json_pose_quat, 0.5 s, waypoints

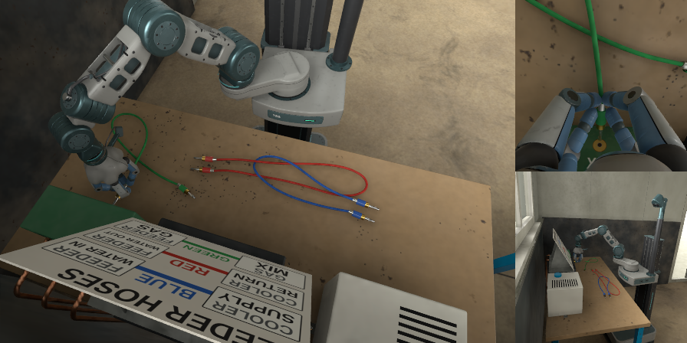R 499 -417 55, 0 0 -100, 76 64 0, 14, tips 0 -12 158, 14 0 157, 0 21 156, -20 0 156. Base. Camera 790 71 830, -45 -12 -88, -19 98 -4
{"arm": {"position": [0.499, -0.417, 0.055], "rotation": [0.002, 0.421, 0.907, -0.001], "gripper": 0.014, "thumb": [0.000, -0.012, 0.158], "index": [0.014, 0.000, 0.157], "middle": [0.000, 0.021, 0.156], "ring": [-0.020, 0.000, 0.156]}, "base": [0.000, 0.000, 0.000]}

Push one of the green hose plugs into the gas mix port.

{"arm": {"position": [0.511, -0.418, 0.054], "gripper": 0.000, "thumb": [0.000, 0.012, 0.142], "index": [-0.019, 0.000, 0.133], "middle": [0.000, -0.010, 0.137], "ring": [0.010, 0.000, 0.137]}}
